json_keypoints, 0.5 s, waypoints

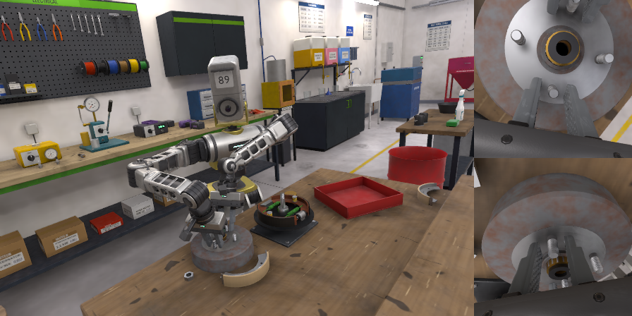R 468 -288 66, -23 24 -94, -72 -70 0, 28. L 401 -219 67, 24 -25 -94, -72 -70 0, 28. Base. Camera 1226 -518 567, -88 39 -28, 43 90 -10
{"right": {"points": [495.5, -317.1, 179.4, 485.1, -271.4, 66.4, 450.7, -304.9, 66.2]}, "left": {"points": [372.4, -189.8, 179.3, 383.7, -236.0, 66.6, 418.1, -202.5, 66.5]}, "base": [0.0, 0.0, 0.000]}

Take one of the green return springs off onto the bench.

{"right": {"points": [495.4, -318.1, 193.2, 484.7, -272.5, 80.1, 450.3, -305.9, 80.1]}, "left": {"points": [371.6, -188.3, 194.9, 383.6, -234.7, 82.3, 418.0, -201.3, 82.4]}, "base": [-0.2, 0.0, 0.000]}
